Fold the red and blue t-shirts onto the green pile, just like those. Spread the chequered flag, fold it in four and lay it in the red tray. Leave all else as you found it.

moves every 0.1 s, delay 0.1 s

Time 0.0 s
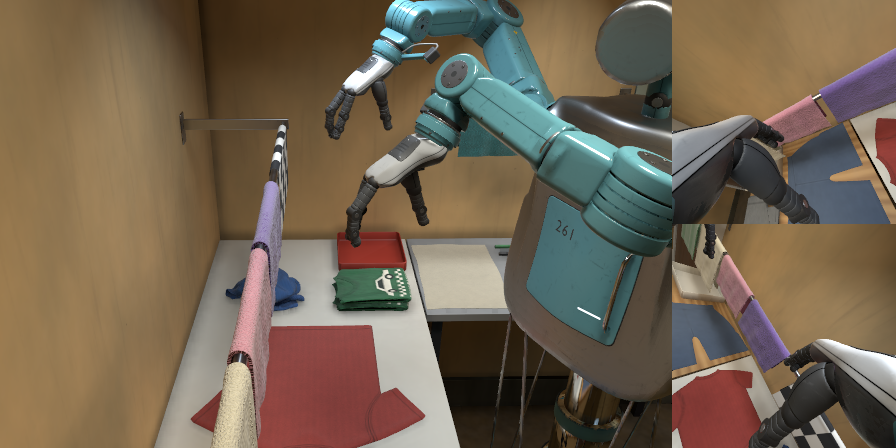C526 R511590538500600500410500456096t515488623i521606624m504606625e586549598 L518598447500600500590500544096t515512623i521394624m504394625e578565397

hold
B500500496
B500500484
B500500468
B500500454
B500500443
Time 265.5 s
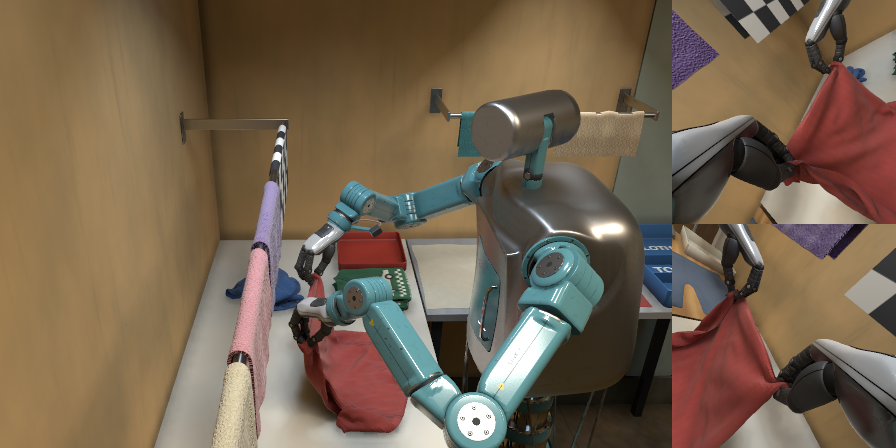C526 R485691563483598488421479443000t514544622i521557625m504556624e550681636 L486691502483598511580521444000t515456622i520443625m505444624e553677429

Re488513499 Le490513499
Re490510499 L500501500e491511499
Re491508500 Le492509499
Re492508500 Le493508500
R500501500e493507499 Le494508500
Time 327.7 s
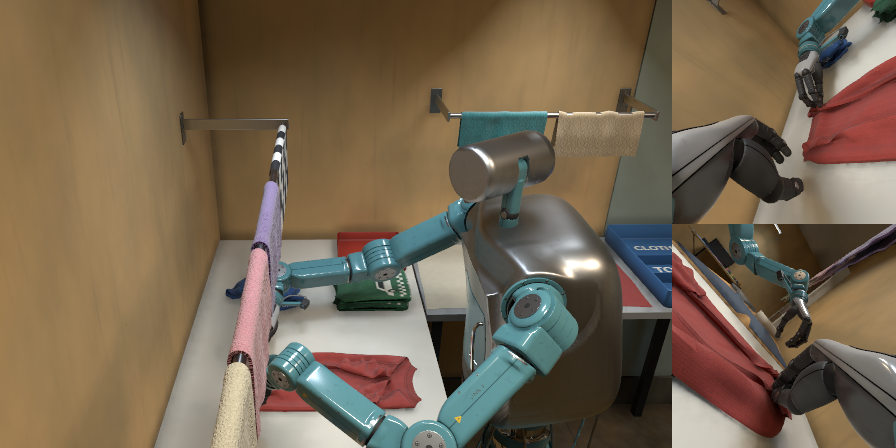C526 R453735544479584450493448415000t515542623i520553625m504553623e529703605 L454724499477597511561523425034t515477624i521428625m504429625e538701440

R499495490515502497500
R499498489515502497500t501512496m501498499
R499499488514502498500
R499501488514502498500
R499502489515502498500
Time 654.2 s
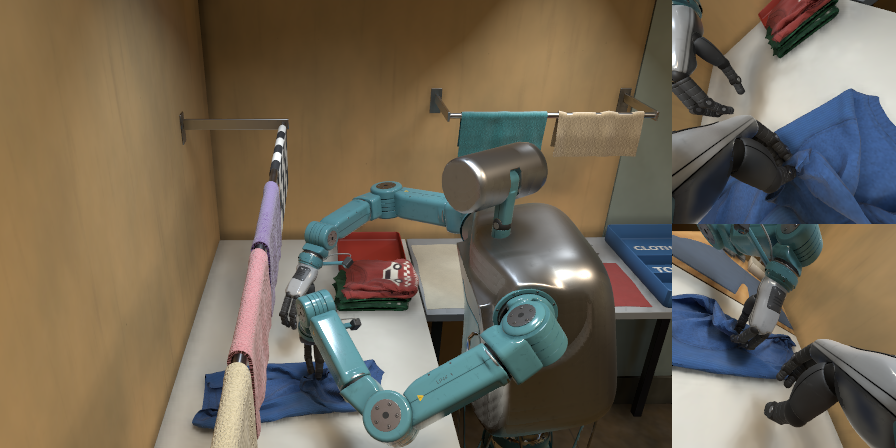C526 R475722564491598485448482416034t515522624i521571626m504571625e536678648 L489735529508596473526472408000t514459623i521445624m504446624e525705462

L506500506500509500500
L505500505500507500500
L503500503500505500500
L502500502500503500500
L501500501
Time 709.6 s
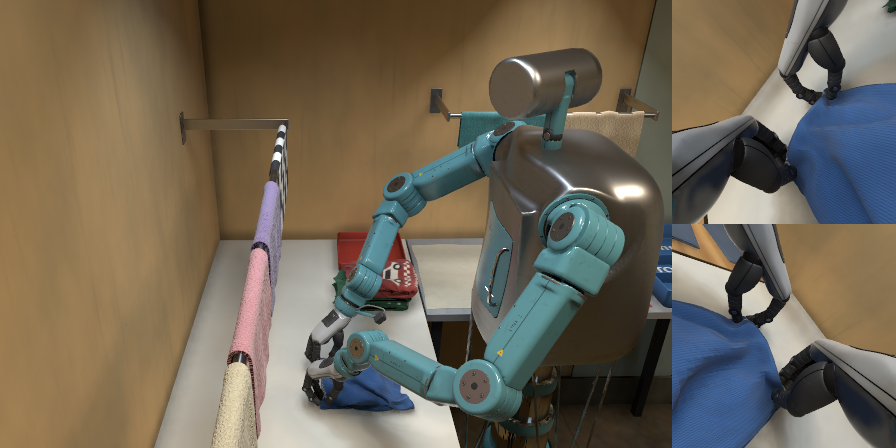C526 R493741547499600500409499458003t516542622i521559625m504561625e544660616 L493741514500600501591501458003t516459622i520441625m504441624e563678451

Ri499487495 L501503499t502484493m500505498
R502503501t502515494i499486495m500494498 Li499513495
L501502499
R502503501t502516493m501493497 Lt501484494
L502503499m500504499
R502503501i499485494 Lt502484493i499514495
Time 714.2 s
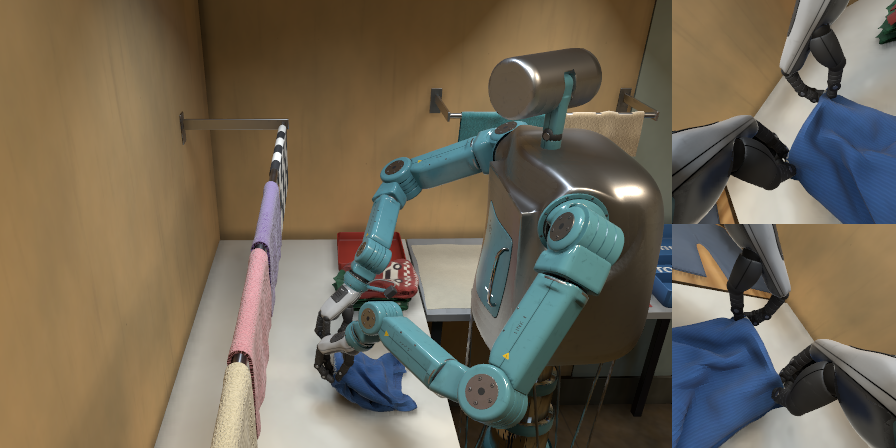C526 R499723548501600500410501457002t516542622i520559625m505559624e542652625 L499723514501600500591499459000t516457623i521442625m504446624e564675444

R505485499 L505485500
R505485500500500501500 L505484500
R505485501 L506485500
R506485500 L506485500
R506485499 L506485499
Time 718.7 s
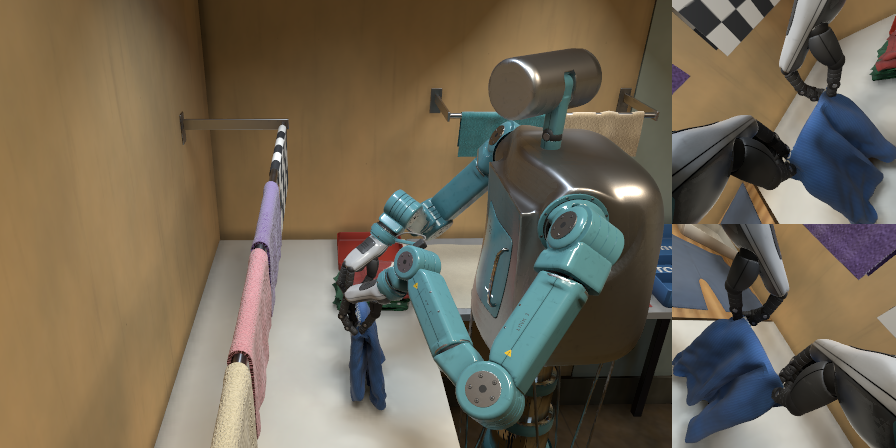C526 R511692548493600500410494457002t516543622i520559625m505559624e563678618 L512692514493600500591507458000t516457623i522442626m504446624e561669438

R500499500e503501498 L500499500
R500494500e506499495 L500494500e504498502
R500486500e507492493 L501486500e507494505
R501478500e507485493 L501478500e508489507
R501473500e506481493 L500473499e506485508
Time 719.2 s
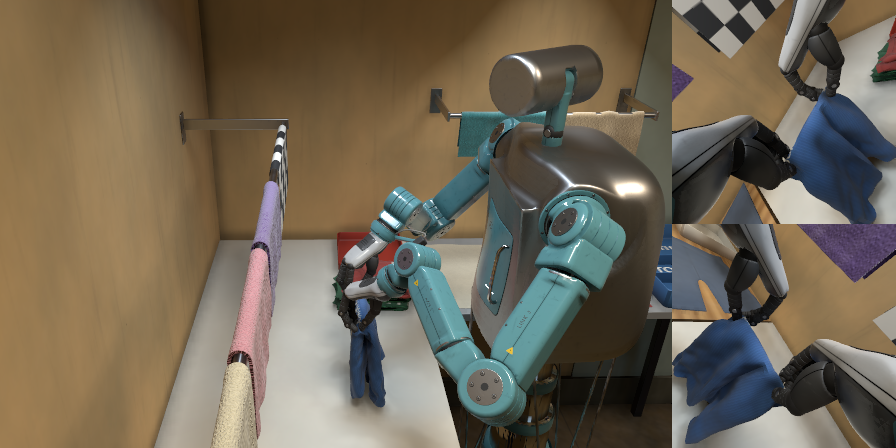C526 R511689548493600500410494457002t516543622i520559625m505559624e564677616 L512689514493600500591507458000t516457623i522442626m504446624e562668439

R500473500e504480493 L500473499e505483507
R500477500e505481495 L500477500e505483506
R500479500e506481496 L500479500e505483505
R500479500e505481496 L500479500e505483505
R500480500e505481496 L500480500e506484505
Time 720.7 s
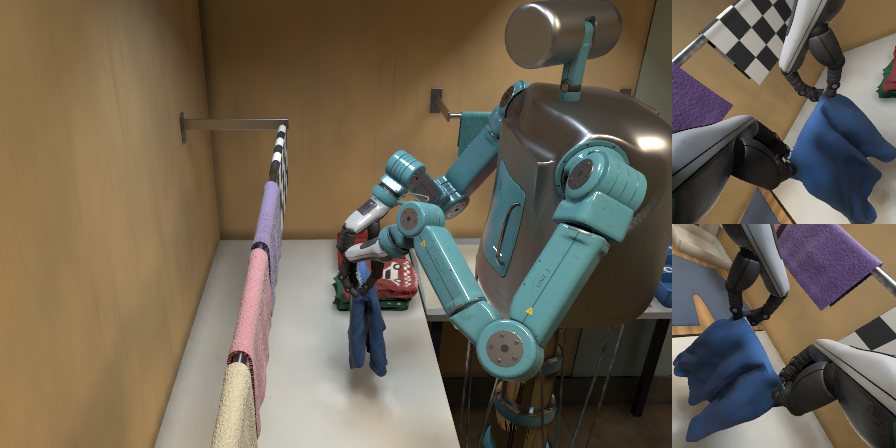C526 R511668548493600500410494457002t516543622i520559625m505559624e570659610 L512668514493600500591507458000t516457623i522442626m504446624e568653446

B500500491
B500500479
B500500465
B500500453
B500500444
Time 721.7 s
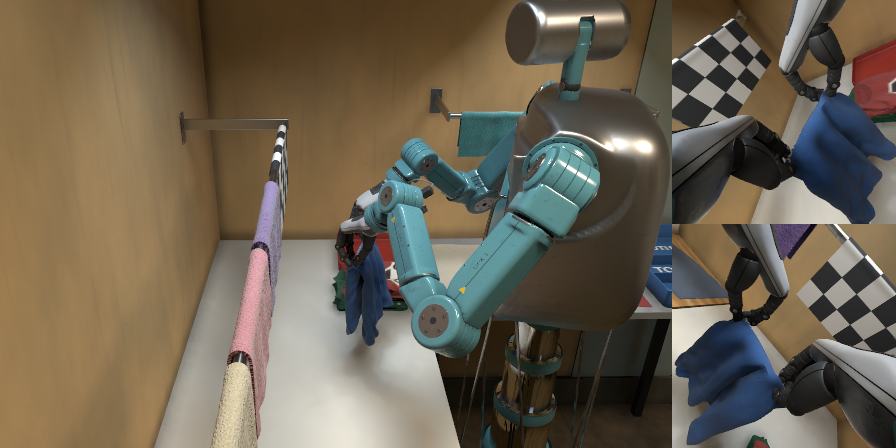C526 R521668581493600502401494490002t516542622i520559625m505559624e600659621 L510668549493600502572507431000t516457623i522442626m504446623e539653468

B500500428
B500500433
B500500440
B500500449
B500500459
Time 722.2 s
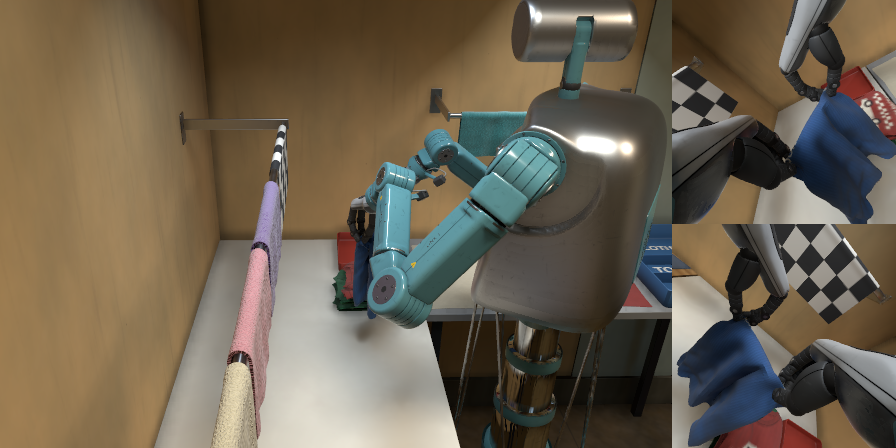C526 R534668602494600504401494513002t515542622i520559625m505559624e618659623 L516668573493600503553506416000t516457623i522442626m504446623e527653485

B500500471
B500500484
hold
hold
hold
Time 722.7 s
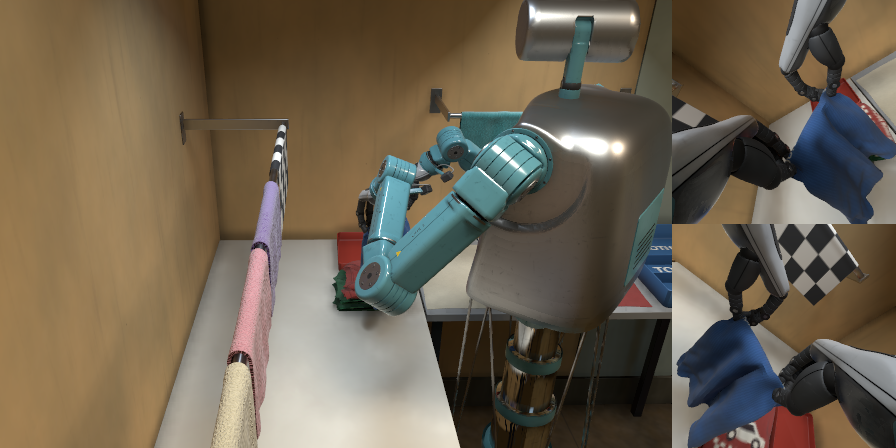C526 R541668609495600504403494522002t515542622i520559625m505559624e626659622 L520668583494600504545507411000t516457623i522442626m504446623e522653494

hold
hold
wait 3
R499500501 L499500501
R498500503500499500500 L498500502500499500500
R496500505500498501500 L497500503500498500500
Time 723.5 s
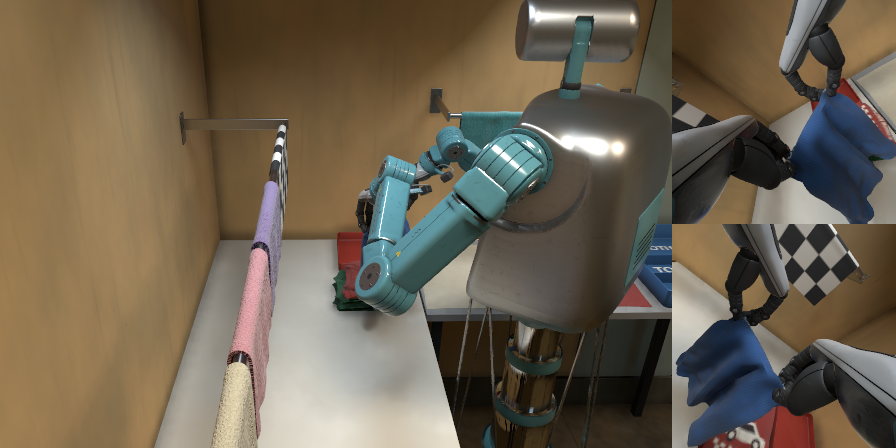C526 R540668609495600505403494522002t515542622i520559625m505559624e626659622 L520668583494600504545507411000t516457623i522442626m504446623e522653494

R494500506 L497500504500497500500
R492500507501498502500 L496499506500497500500
R490499509501497502500 L495499507500497501500
R490500510501496502500 L493500507500496501500
R489500511501496502500 L493500508501495500500
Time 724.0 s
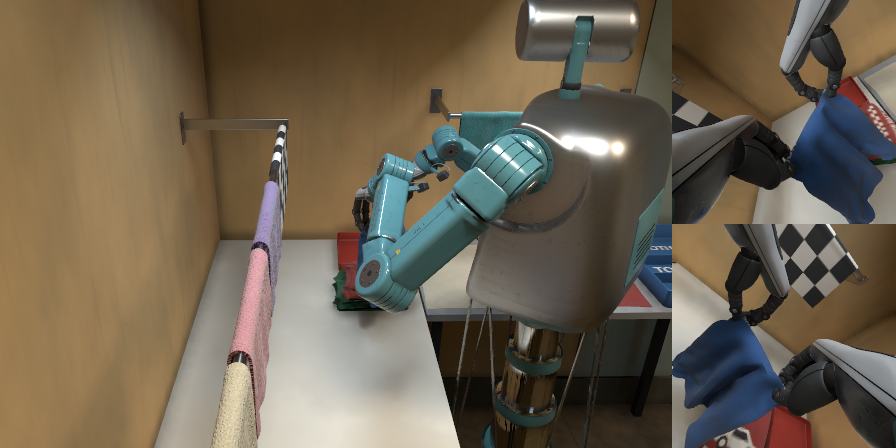C526 R536668613492600505402491518002t515542622i520559625m505559624e625657624 L517668585493600504550507414000t516457623i522442626m504446623e523653498

R489500511501497502500 L493500508501495500500
R489500511500497502500 L493499508500496501500
R489500510500497502500 L494500507500496501500
R489499510501497502500 L494500508501496500500
R489500510501496502500 L493500508501496500500
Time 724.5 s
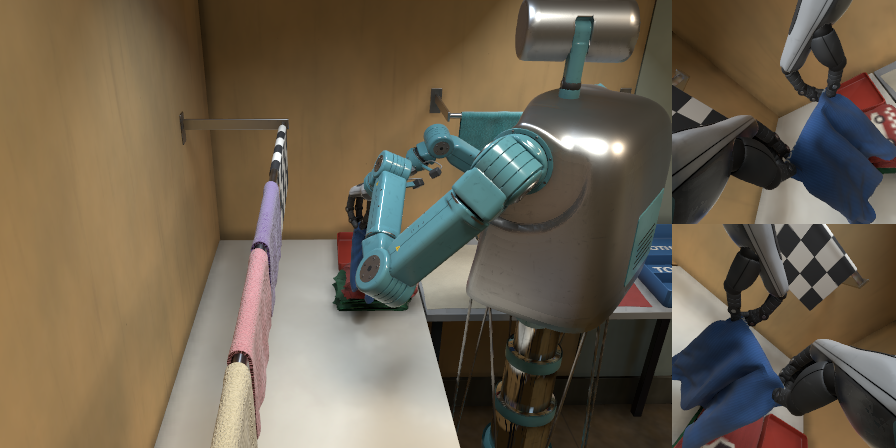C526 R531668618489599506401488512002t515542622i520559625m505559624e624655627 L514668589492600504556508418000t516457623i522442626m504446623e523653502

R489500510501496502500 L493499508500496501500
R489499510501497502500 L494500507500496501500
R489499509500497502500 L494500507500495501500
R488500509500497502500 L494500507500495500500
R488500509501497502500 L493499508500496500500
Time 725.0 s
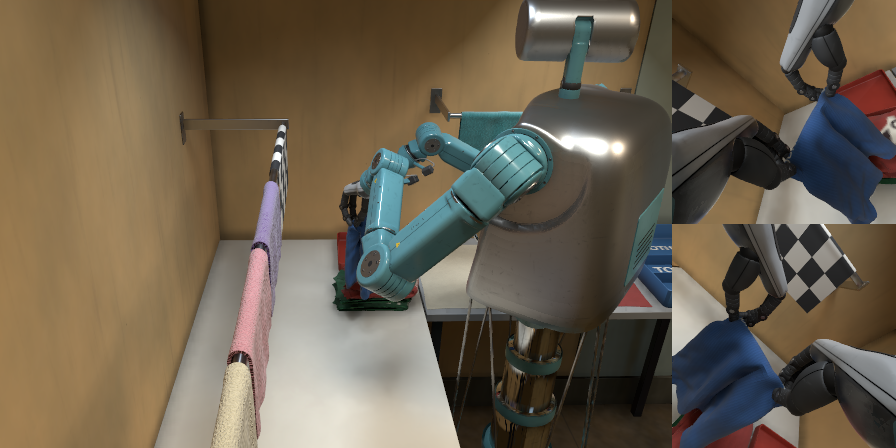C526 R524668624485599506401485505001t515542622i520559625m505559624e621652629 L510668594491600504563509423000t516457623i522442626m504446623e524652507

R488500509501496502500 L493500508501496501500
R488500509501496502500 L493500507501496501500
R488500510501497502500 L494500507500496500500
R489500509501497502500 L493500507500495500500
R489500509500496502500 L493500508500495501500
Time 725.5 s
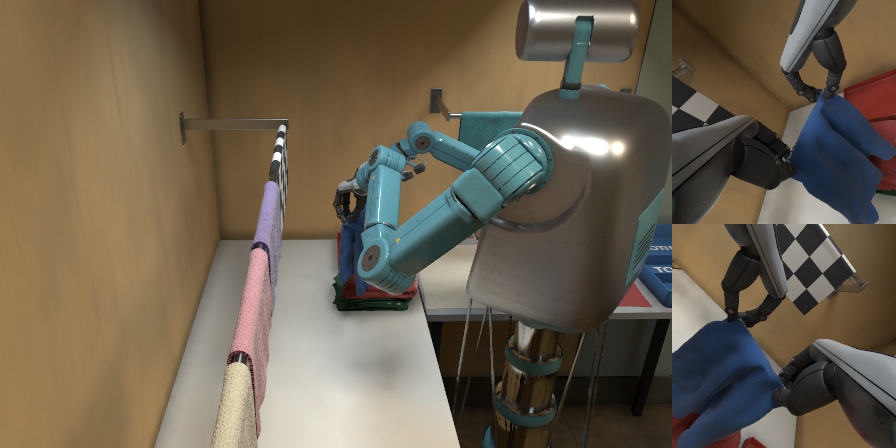C526 R519668629482598507402482499001t515543622i520559625m505559624e618650631 L507668597490599503568509428000t516457623i522442626m504446623e524652511

R488500509500496503500 L493500507501495501500
R488500509500496503500 L494500507501495501500
R488500509500496502500 L494500507500495501500
R488501509500495502500 L493501508500495501500
R488501509500495503500 L493501508500495501500
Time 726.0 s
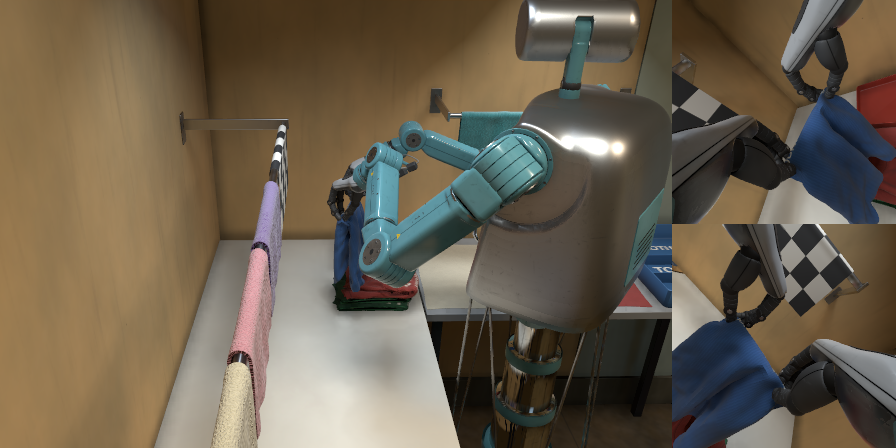C526 R512668633478597505403478492001t515543622i520559625m505559624e615647632 L504668601489599503575510434000t516456623i522442626m504446623e525651516

R488502508500496503500 L494501507500495501500
R488501508500496503500 L494501507500495501500
R488501508501496502500 L493502507501495501500
R488502508501496502500 L493502507501495501500
R487502508500495502500 L493502507500494501500
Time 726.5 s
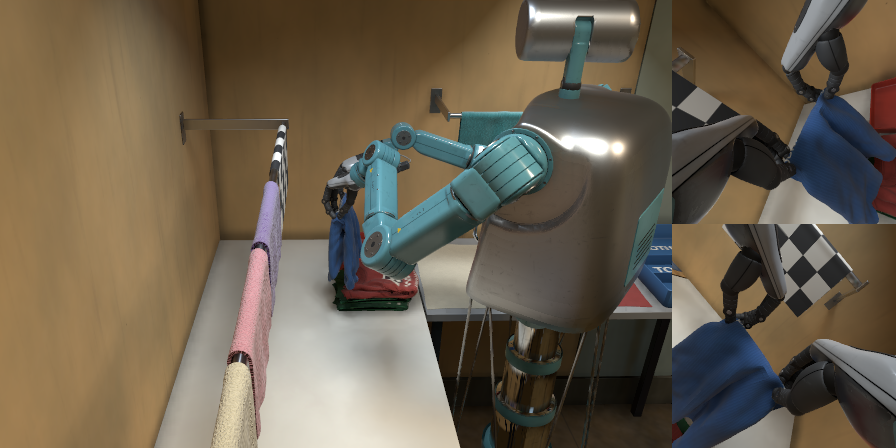C526 R506669638473596504405474484001t516543622i520559625m505559624e611643633 L500669605487599502580512441000t516456623i522442626m504446623e526649521

R487502508500495502500 L494501507500494501500
R487501508500496503500 L493502507500495501500
R488502508500496503500 L493502507500495501500
R488503508500496502500 L493502507500495501500
R488502508500496502500 L494502507501495501500
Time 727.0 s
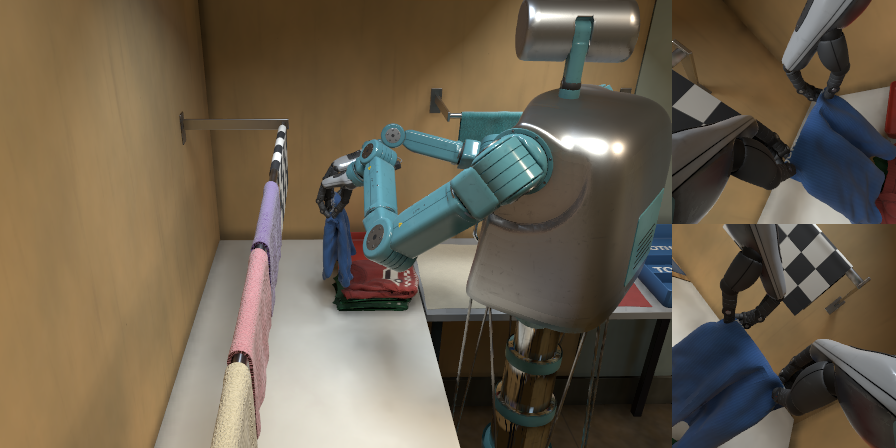C526 R499670642469595502407470476001t516543622i520559625m505559624e604638633 L496670609485599501585513450000t516456623i522442626m504446623e527648526

R490502506500496502500 L495502506501496501500
R492501505501497502500 L496501504500497501500
R494501503 L497501503500498500500
R496501502500499501500 L498500503500498500500
R498500501
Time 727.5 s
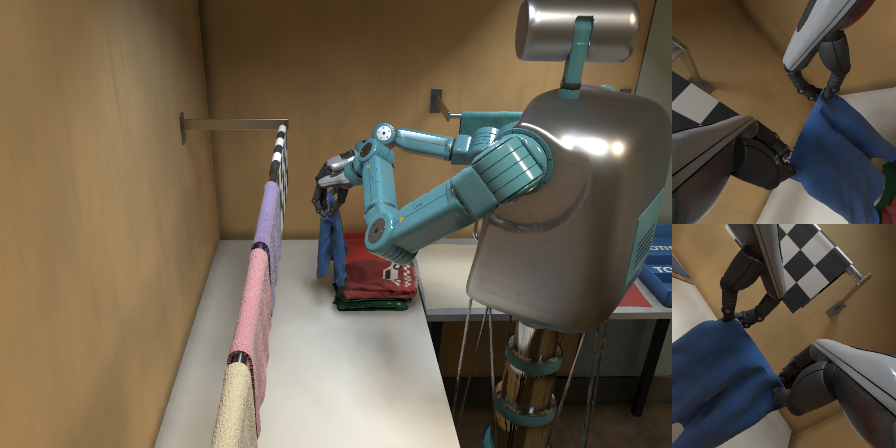C526 R494671645466594500410468471001t516543622i520559625m505559624e598633631 L494671611484599500588514455000t515456623i522442626m504446623e528646530

hold
hold
hold
hold
hold
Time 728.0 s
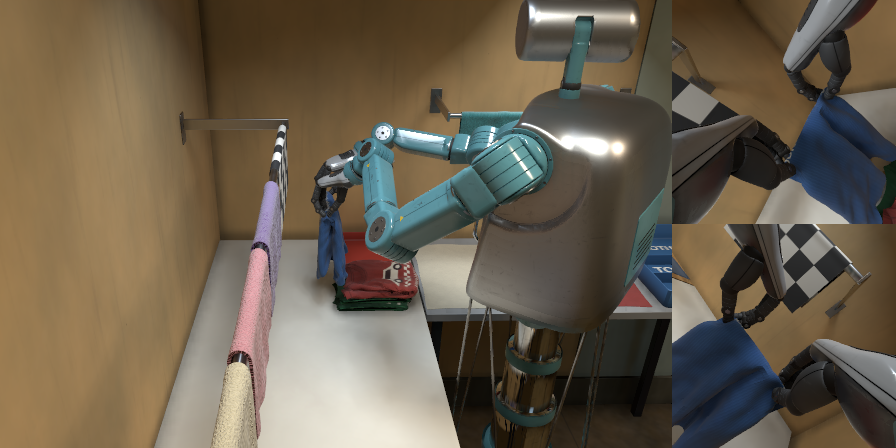C526 R493671645466594500410467471001t516543622i520559625m505559624e598633631 L493671612484599500589514457000t515456623i522442626m504446623e529646530

hold
hold
hold
hold
hold
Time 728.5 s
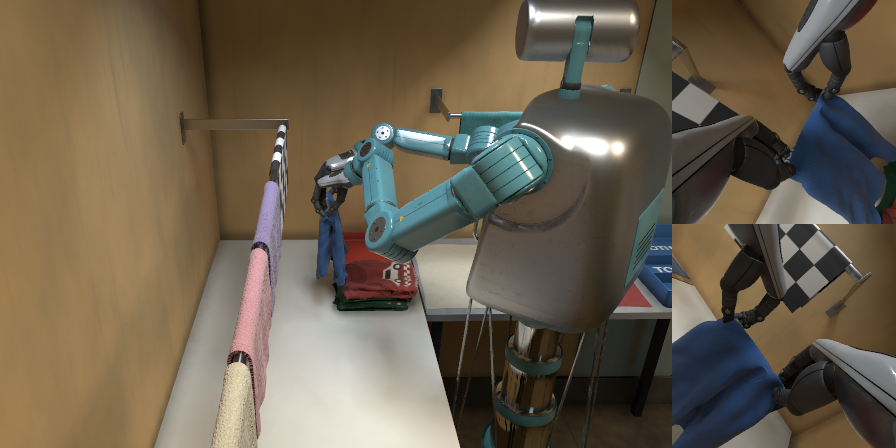C526 R493671645466594500410467471001t516543622i520559625m505559624e598633631 L493671612484599500589514456000t515456623i522442626m504446623e529646530

hold
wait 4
Re498502496
hold
Re497503493
hold
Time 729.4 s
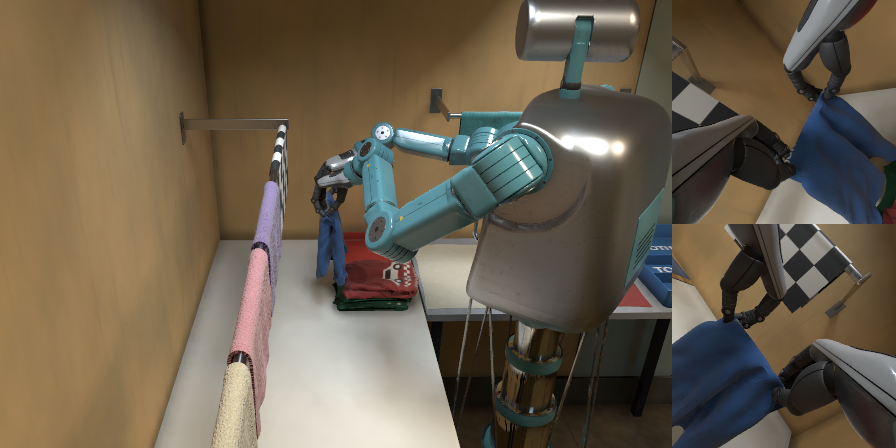C526 R493670645466594500410467471001t516543622i520559625m505559624e597633629 L493671612484599500589514456000t515456623i522442626m504446623e529646530

hold
hold
hold
hold
hold
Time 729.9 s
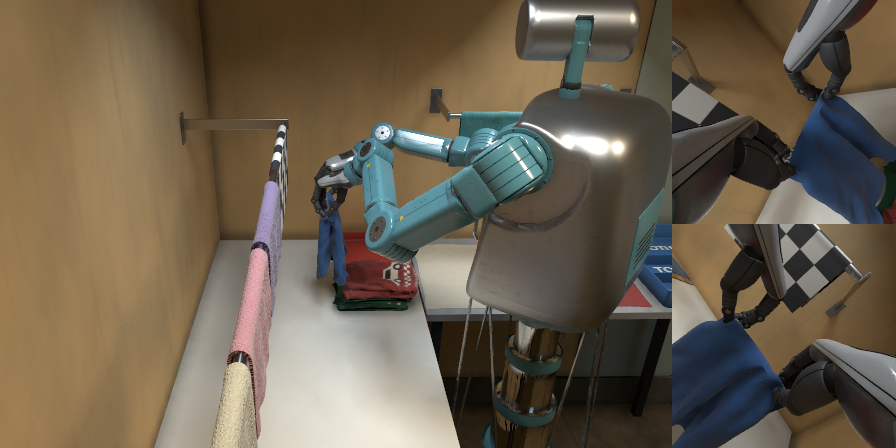C526 R493671645466594500410467471001t516543622i520559625m505559624e597634628 L493671612484599500589514456000t515456623i522442626m504446623e529646530

hold
hold
R500502500 L500502500
R500504500500501500500 L500504500
R500506500499502499500 L500506500500501500500
R501508501499502499500 L501508500
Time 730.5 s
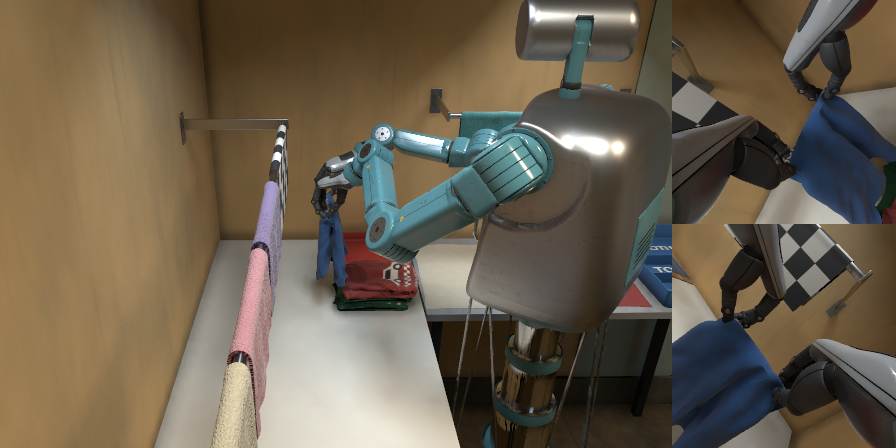C526 R494672645466594500410467472001t516543622i520559625m505559624e597634628 L493672612484599500589514456000t515456623i522442626m504446623e529646530

R502510501499503499500 L502510500500501500500
R503511500499504499500 L503511500500502500500
R504510500499504500500 L504510500
R505509501499503499500 L505509500500502500500
R506507501499502498500 L506507500
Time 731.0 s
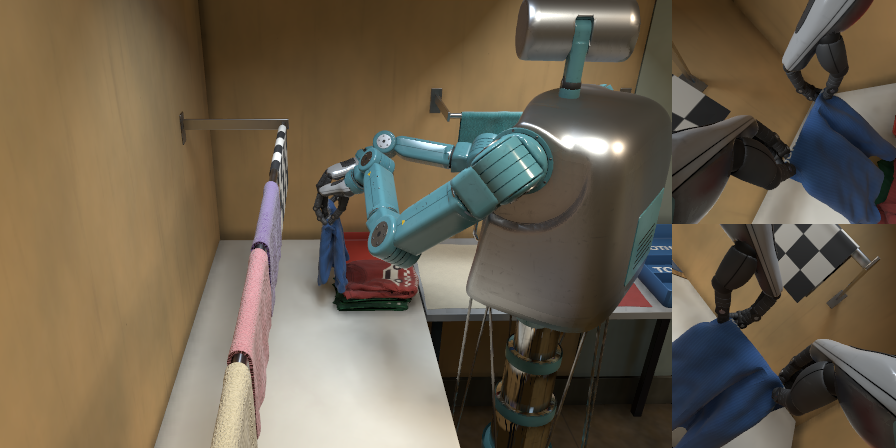C526 R495677645467594500408468478001t516543622i520559625m505559624e598637627 L495677612484599500588514454000t515456623i522442626m504446623e530648529

R506505500500501498500 L507506500e500502498
R508505500500501498500 L508505500
R509504500500500498500 L509504500
R510504500500500497500 L511504500500500499500
R512504500500500497500 L512503500
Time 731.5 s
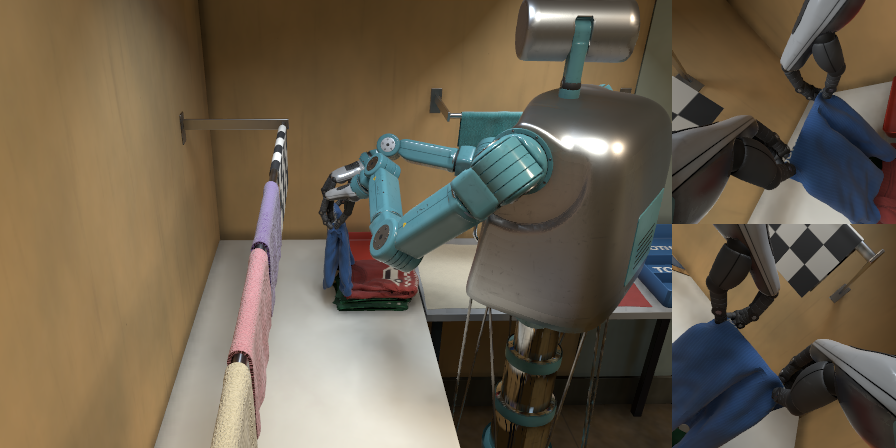C526 R499680646471596500406471479001t516543622i520559625m505559624e601640628 L499680612484599500587514453000t515456623i522442626m504446623e531649528

R513503500500500497500 L513503500
R513502500500500498500 L513502500500500499500
R512501500500500498500 L512502500
R510501500 L511501500
R507501501500500499500 L508500500
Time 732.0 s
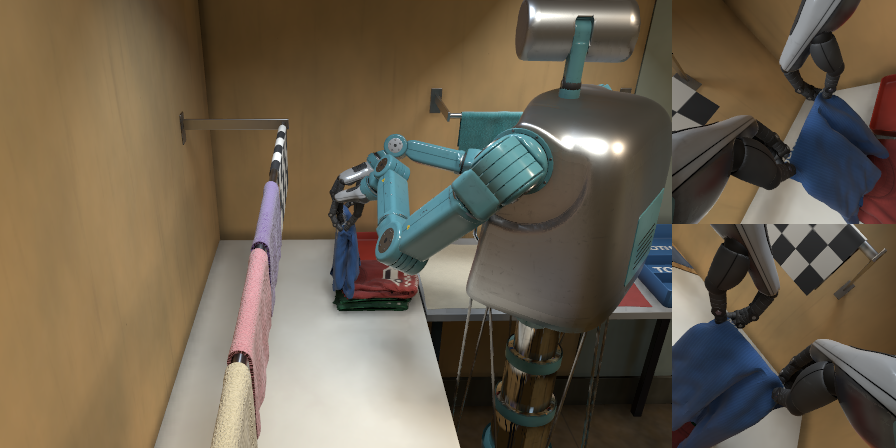C526 R506681645475597500405476479001t516543622i520559625m505559624e607643629 L505681612486599500587513453000t515456623i522442626m504446623e534651528

R505500500 L506500501
hold
R501500500
hold
hold
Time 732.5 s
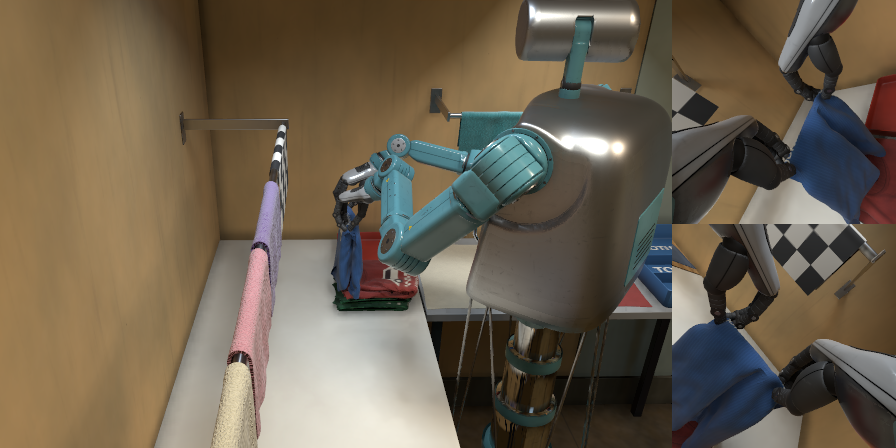C526 R507681645476597500405476479001t516543622i520559625m505559624e609644630 L508681612486599500587513453000t515456623i522442626m504446623e535652528

hold
hold
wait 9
Re496503494
Re494505489
hold
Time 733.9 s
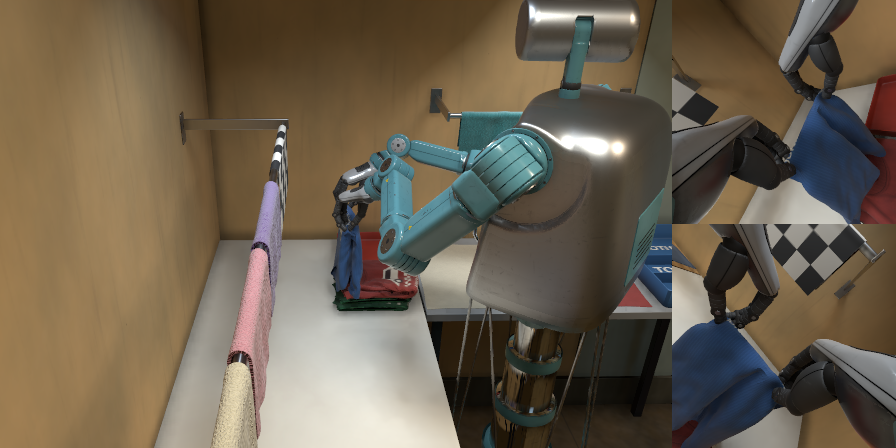C526 R507681646475597500405476479001t516543622i520559625m505559624e608645629 L507681612486599500587513453000t515456623i522442626m504446623e535652528

hold
hold
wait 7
R499499500 L499499500
R497498500 L497498500
R495497501500500501500 L495496500
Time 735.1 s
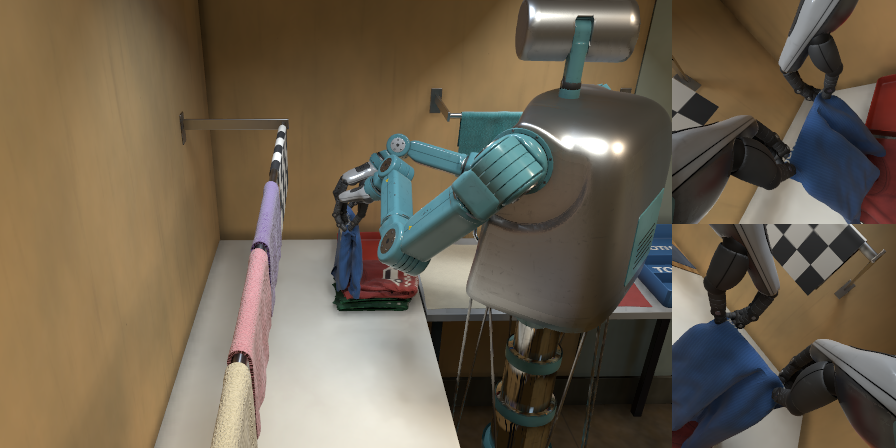C526 R507681646476597500405476479001t516543622i520559625m505559624e607645627 L507681612486599500587513453000t515456623i522442626m504446623e535651528

R493496501500500502500 L493496500
R492495501500500502500 L491496501
R490496501500500502500 L489496501499500501500
R489497501500500503500 L488496501
R488497500500500503500 L488497501500500501500
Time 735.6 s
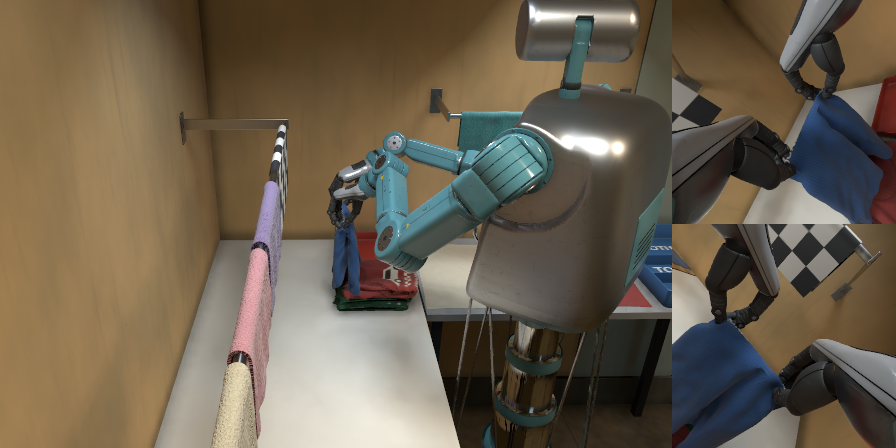C526 R503679646473596500406474479001t516543622i520559625m505559624e604643627 L503679612485599500587513453000t515456623i522442626m504446623e533650529

R489498500500499503500 L488498500
R489499500500499503500 L488499500
R487501500500500504500 L488501500
R487503500 L487503500
R487504500500500503500 L487504499
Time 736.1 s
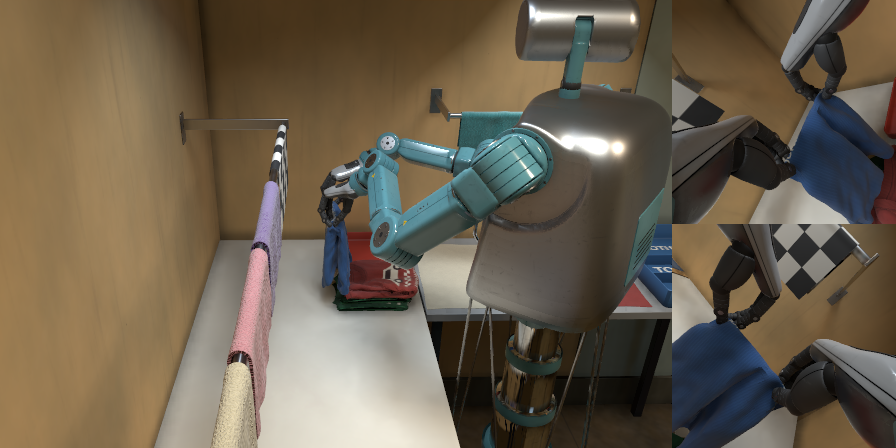C526 R496679646467594500408468479001t516543622i520559625m505559624e598639625 L496679613485599500587513453000t515456623i522442626m504446623e530648529

R488506500500500503500 L488506499
R492509500500500503500 L492509500
R497511500 L496511500
R500511500 L500511500
R501510500 L501511500
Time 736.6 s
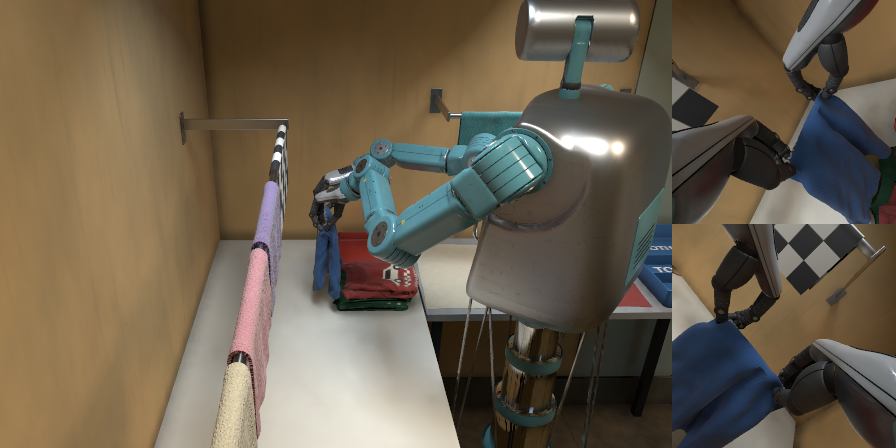C526 R492682646463593500409464478001t516543622i520559625m505559624e594635624 L492682612485599500587513453000t515456623i522442626m504446623e530648529

R502508500500500499500 L502508500
R503504500500501498500 L503504500
R505501500500500497500 L506501500
R508501500500500496500 L508500500
R509500501500500497500e509507506 L510500500
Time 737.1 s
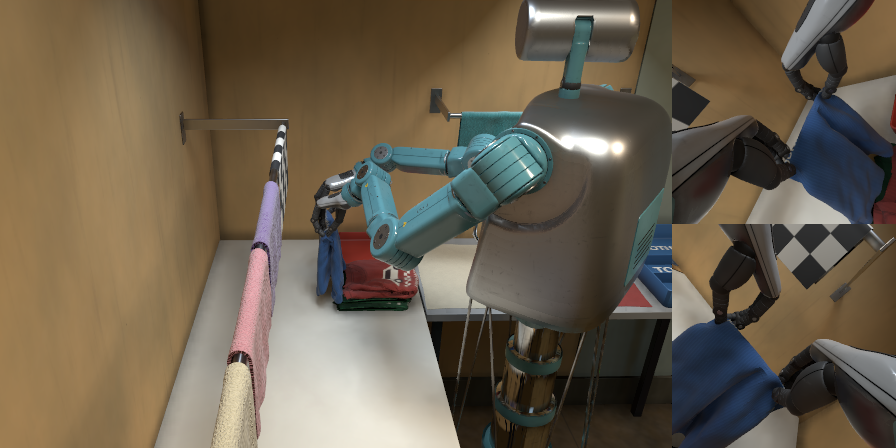C526 R494686646466594500408467479001t516543622i520559625m505559624e595636624 L494686612485599500587513453000t515456623i522442626m504446623e532649528

R510500501500500497500e512508507 L511501500
R513501500500500496500 L513501500500500499500
R514501500500500496500 L515500501e502501500
R516500500500500497500 L516500500
R516500501500500497500 L516500500
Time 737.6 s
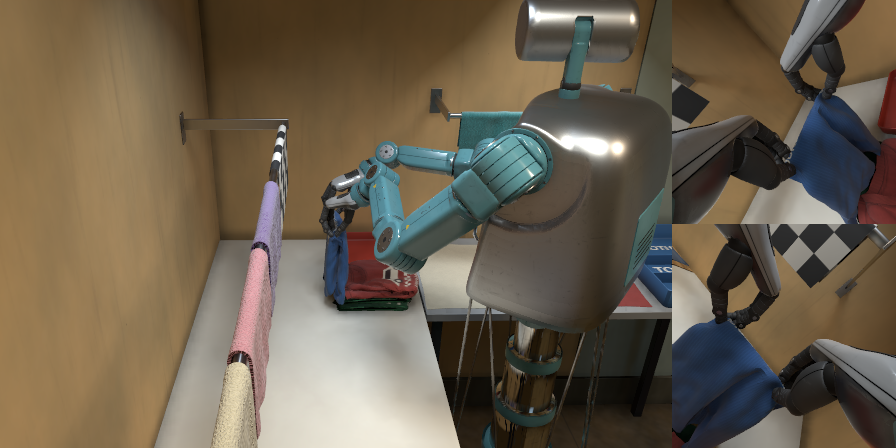C526 R499686646472596500406473479001t516543622i520559625m505559624e600640626 L500686613485599500587513453000t515456623i522442626m504446623e533651528

R515500500 L516500500
R513500500500500498500 L513500500
R510500500 L509500500500499499500
R506500500 L506500500
R503500500500500499500 L503500500
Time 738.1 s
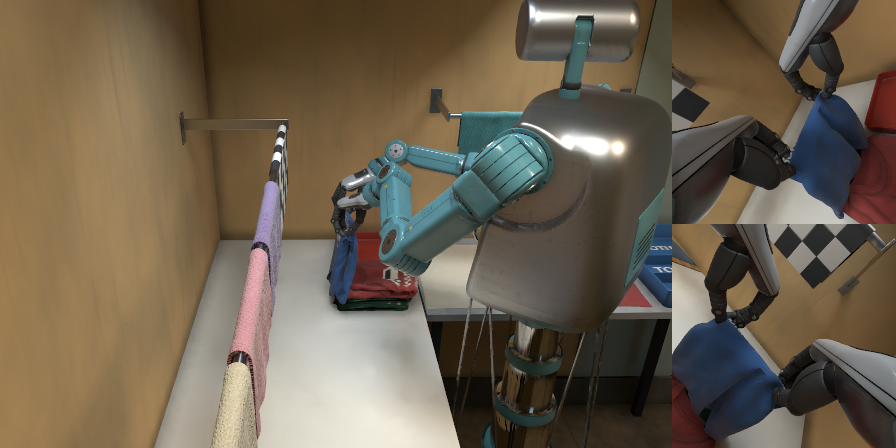C526 R507686646475597500405476479001t516543622i520559625m505559624e607645628 L507686613486599500588513453000t515456623i522442626m504446623e536652528

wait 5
L500500500
hold
hold
R502500500 L502500500
R503501500 L504501500
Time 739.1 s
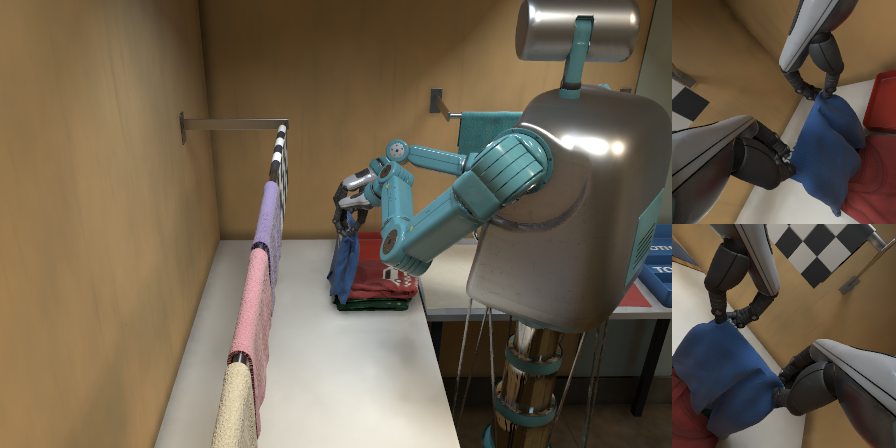C526 R508686646476597500405477479001t516543622i520559625m505559624e608645628 L507686613486599500588512454000t515456623i522442626m504446623e536652528

R506502501499500499500 L506501500500501500500
R507501501499500498500 L508502501
R510502501500500498500 L510502501500500499500
R511503500500501497500 L512503501
R512504500500501497500 L513503501500501499500
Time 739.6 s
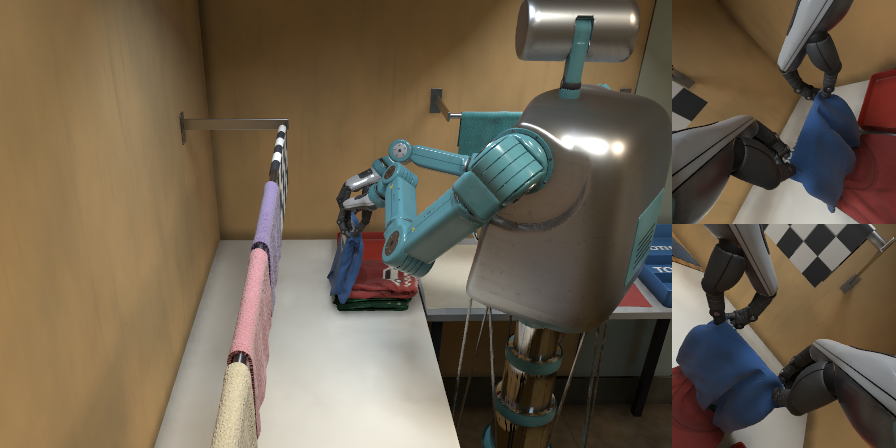C526 R511687647478598500405479479001t516543622i520559625m505559624e610646629 L511687613487599500588512453000t515456623i522442626m504446623e538653528

R512504501500501497500 L513504501500501499500
R513504501500500497500 L512504501
R513504501500500497500 L512505501500500498500
R512505501499501497500 L513505501e502501501
R511505500499501497500 L513505501500501499500e499500500
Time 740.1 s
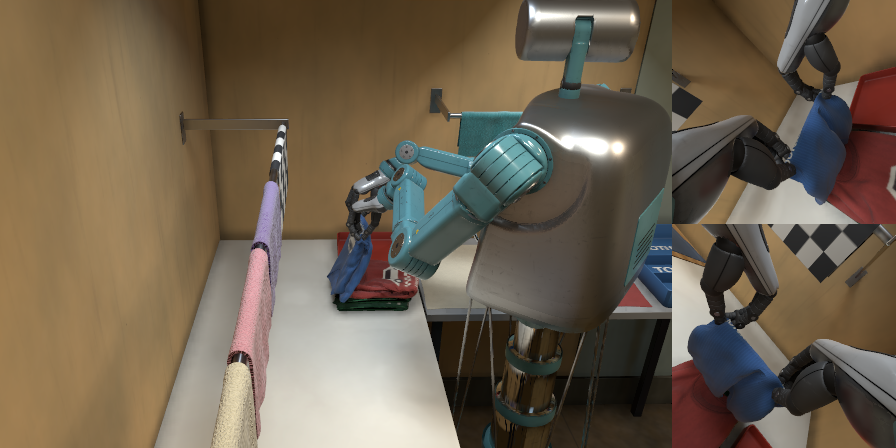C526 R518689647484599500403484480001t516543622i520559625m505559624e615649630 L517689613489599500587510453000t515456623i522442626m504446623e541655529

R511505500500501497500 L512505500500501499500e498499500
R512505501500501497500 L511505500e499499500
R512506501500500497500 L511506500500500499500
R511507500500500497500 L511506500499500498500
R511507500 L512507500
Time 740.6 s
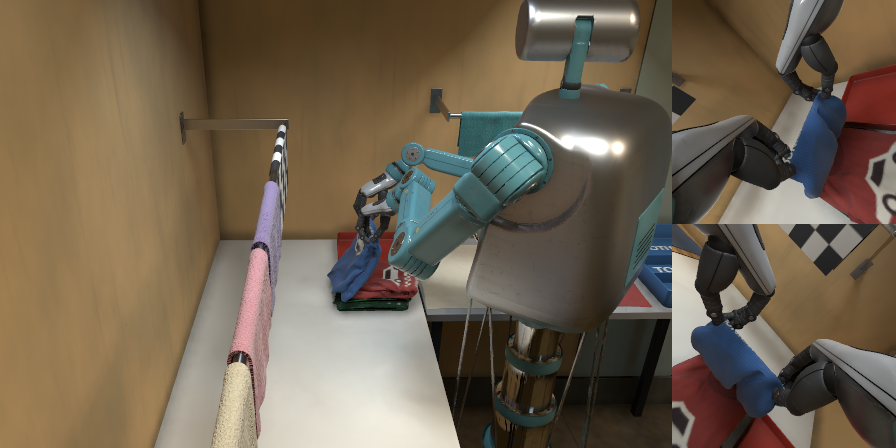C526 R524692647489599500402489482001t516542622i520559625m505559624e619651630 L524692613490600500587509452000t515456623i522442626m504446623e541655529

R511506501500500498500 L511507500500500498500e500500500
R511507501499500498500 L511507500e497499500
R510508500499500497500 L510507500500500498500e497499500
R510508500500500497500 L511508500e500500501
R510508500 L511508500500500498500e500499500
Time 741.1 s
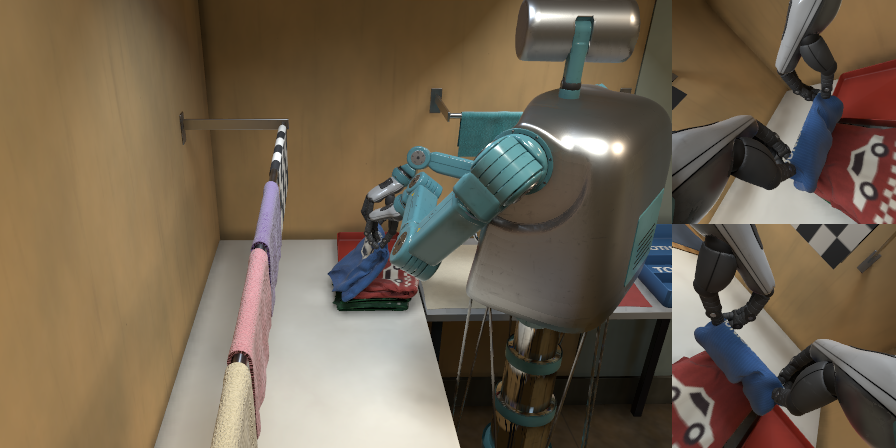C526 R530696647493600499402493482001t516542622i520559625m505559624e624653631 L530696613494600500587505452000t516456623i522442626m504446623e541655529

R511509500500500498500 L511509500e500499501
R510510500500500497500 L510509500500501498500e500499501
R509510500 L510510500e500500501
R509510500500500498500 L509510500500500498500e500499501
R510510500500500498500 L509510501e500499502
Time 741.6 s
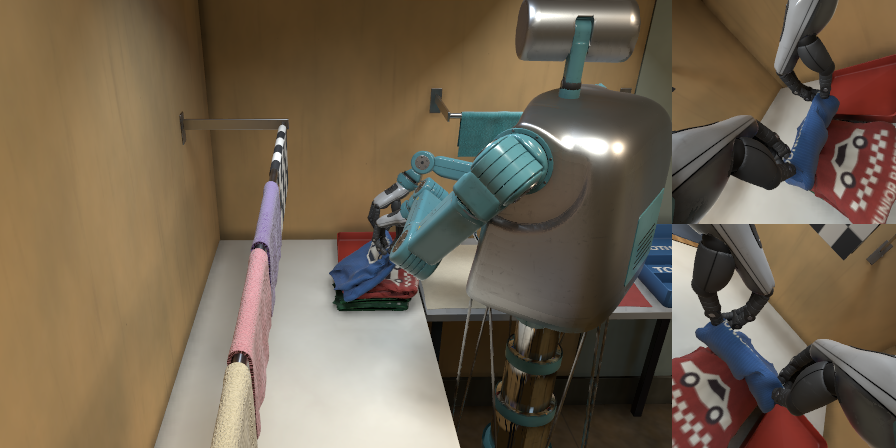C526 R535701647497600499402497482001t516542622i520559625m505559624e627654630 L536701613496600499587503451000t516456623i522442626m504446623e541654530

R509509500500500497500 L509509501500500498500e500499502
R508510500500500497500 L508510500500500498500e499499501
R508510500500500497500m500494498 L508510500500500498500e499499501
R508511500500500498500 L507510500500500498500e499499501
R508511500500500498500 L508510500500500497500e500499501
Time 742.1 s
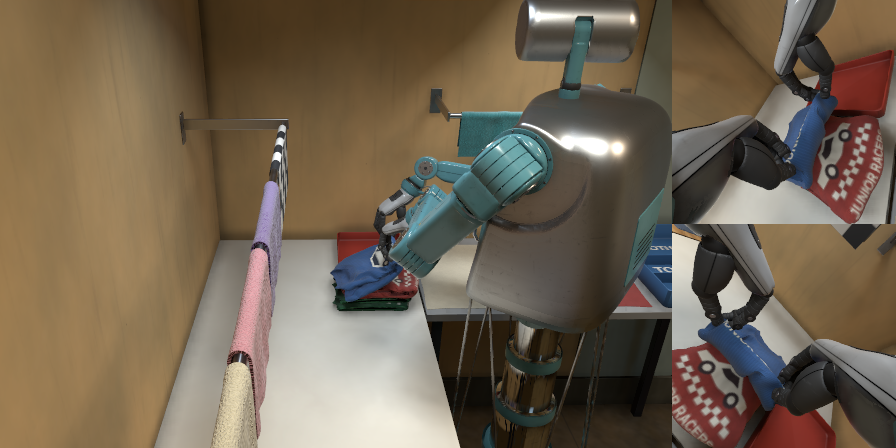C526 R540705647501600499402501482001t516542622i520559625m505559624e629655630 L540705614499600500587500451000t516456623i522442626m504446623e541654531

R507511500500500497500 L507511500500500497500e500498501
R507511500500500497500 L507512500500500497500e500498501
R506511500500500497500 L506512500500500497500e500499502
R507512500 L507511500500500497500e500499502
R506512500500500498500t502517493 L506511500e500499502
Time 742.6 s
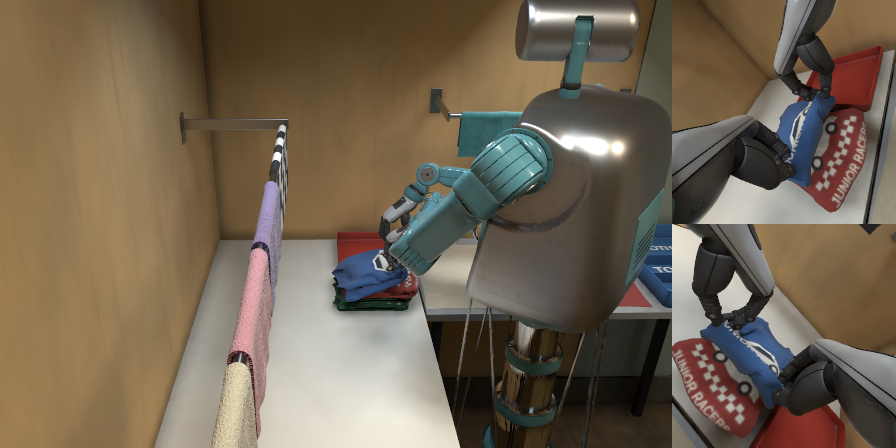C526 R544711647506600499402506482001t516542622i520559625m505558624e630656630 L544711614504600499587496451000t516456623i522442626m504446623e542653532

R506511500500500497500 L506511500501500498500e500498502
R504509500 L505510500500500498500e499498502
R503508500500500498500m500494497 L504508500500500498500e498498502
R503506500 L503506500500500498500e498498502
R502504500 L501503500e497497502
